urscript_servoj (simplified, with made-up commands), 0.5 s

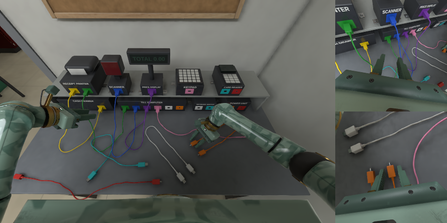R joints 35 33 -53 86 102 -95 -56, 386 -137 19, -24 43 -87, 87 49 1, 34. L joints -3 36 14 124 85 -92 8, 431 325 196, 58 -37 -72, -54 -84 0, 34. Torso joints 400. Base. Head 0 53. Camera 120 0 628, 60 0 -80, 0 -100 0
right: servoj([0.6175, 0.5771, -0.9294, 1.5053, 1.7843, -1.6503, -0.9806])
right: rq_move(176)
left: servoj([-0.0456, 0.6317, 0.2493, 2.1623, 1.4868, -1.5982, 0.1334])
left: rq_move(176)
set_torso([0.400])
set_base([0.000, 0.000, 0.0000])
set_head([0.0008, 0.9265])

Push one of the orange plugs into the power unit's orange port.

right: servoj([0.6176, 0.5755, -0.9299, 1.5019, 1.7840, -1.6498, -0.9825])
right: rq_move(255)
